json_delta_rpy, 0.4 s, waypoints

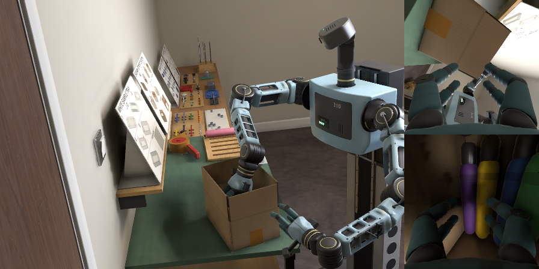R 566 -23 883, 44 -6 -90, -89 13 -44, 50, tips 19 -33 131, 19 33 131, -19 33 131, -19 -34 131. L 517 217 953, -2 -100 0, 50 -1 87, 44, tips 18 30 131, 19 -30 131, -19 -30 131, -19 30 131. Base. Camera 1245 1256 1756, -39 -84 -37, -88 46 -11

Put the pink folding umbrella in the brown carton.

{"right": {"position": {"x": -18.9, "y": -8.2, "z": 149.7}, "rotation": {"roll": 2.4, "pitch": 15.8, "yaw": -0.2}, "thumb": {"thumb_x": 0.0, "thumb_y": 0.2, "thumb_z": 0.1}, "index": {"index_x": 0.0, "index_y": -0.1, "index_z": 0.1}, "middle": {"middle_x": 0.0, "middle_y": -0.1, "middle_z": 0.1}, "ring": {"ring_x": 0.0, "ring_y": 0.3, "ring_z": 0.1}}, "left": {"position": {"x": 0.0, "y": -0.1, "z": 0.0}, "rotation": {"roll": 0.1, "pitch": -0.1, "yaw": 0.0}, "grip": 0.39, "thumb": {"thumb_x": 0.1, "thumb_y": 0.5, "thumb_z": 0.8}, "index": {"index_x": 0.0, "index_y": -0.2, "index_z": -0.1}, "middle": {"middle_x": 0.0, "middle_y": 0.3, "middle_z": 0.1}, "ring": {"ring_x": 0.0, "ring_y": -0.5, "ring_z": 0.1}}}
